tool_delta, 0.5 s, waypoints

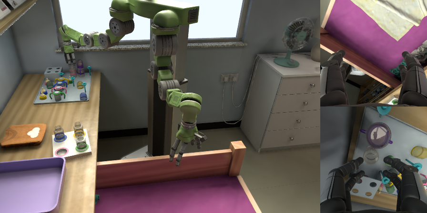R -686 842 1920, 0 100 -1, 52 0 -85, 46, tips 19 -31 147, 18 31 147, -18 31 146, -18 -31 147. L 135 782 846, 0 100 0, -69 0 -72, 126, tips 18 74 147, 18 -74 147, -18 -74 147, -18 74 147. Base. Camera 977, 2 54 84, 100 -3 0

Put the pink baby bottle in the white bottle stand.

R510494509501501500501i500500500m500500500r500500500 L501500500 B501499500
